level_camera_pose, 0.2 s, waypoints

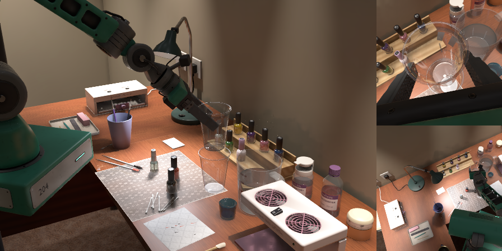R 53 487 1145, 70 70 10, 13 1 -99, 77. Camera 713, -1 40 91, 100 1 0
R513622536570570510513501401077

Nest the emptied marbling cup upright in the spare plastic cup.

R513622536570570510513501401074
